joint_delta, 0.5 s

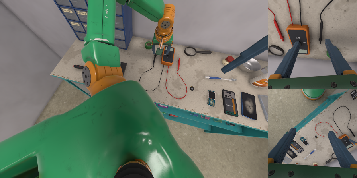R joints 162 -10 -132 52 -7 109 -134, 279 7 379, 0 0 -100, 0 100 0, 80. L joints -38 126 20 106 92 -51 90, 412 322 111, 32 14 -94, -74 66 -15, 63. Torso joints 816. Camera 80 53 510, 19 33 -92, 87 -50 0

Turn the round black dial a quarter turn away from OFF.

R503499502501503500504500 L227714720186542362585496
